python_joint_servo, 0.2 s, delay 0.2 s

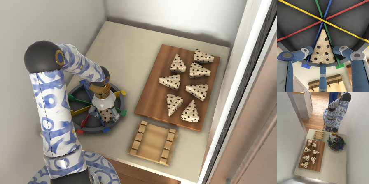R joints -33 37 -26 122 34 28 34, 439 72 44, 1 0 -100, 60 -80 0, 57, tips 0 -36 146, 32 18 147, -31 18 146. Torso joints 575. Base. Camera -169 -293 1167, 54 20 -82, 30 -95 -3
arm.servo_j([-0.578, 0.640, -0.459, 2.131, 0.599, 0.488, 0.593])
arm.gripper.move(0.057)
arm.move_thumb(0.000, -0.036, 0.146)
arm.move_index(0.032, 0.018, 0.147)
arm.move_middle(-0.031, 0.018, 0.146)
torso.move(0.575)
base.move(0.000, 0.000, 0.000)

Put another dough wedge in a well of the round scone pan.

arm.servo_j([-0.597, 0.565, -0.499, 2.160, 0.568, 0.493, 0.603])
arm.move_middle(-0.031, 0.017, 0.146)
